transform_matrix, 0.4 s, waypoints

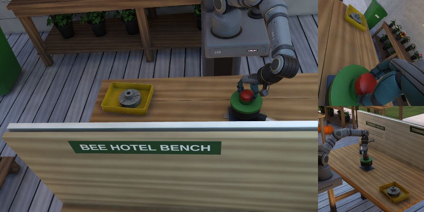R 512 49 122, 0 0 -100, -70 -71 -1, 38, tips 12 14 105, 18 66 106, 3 64 106. Base. Camera 1263 -110 918, -65 -16 -74, -9 99 -13
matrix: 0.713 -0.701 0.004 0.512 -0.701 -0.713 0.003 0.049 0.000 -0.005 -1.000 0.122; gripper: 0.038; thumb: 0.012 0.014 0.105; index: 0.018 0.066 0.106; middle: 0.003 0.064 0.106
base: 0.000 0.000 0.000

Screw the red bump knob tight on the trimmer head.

matrix: 0.545 -0.839 -0.003 0.513 -0.839 -0.545 -0.003 0.049 0.001 0.004 -1.000 0.122; gripper: 0.042; thumb: 0.011 0.012 0.105; index: 0.018 0.067 0.106; middle: 0.003 0.066 0.105
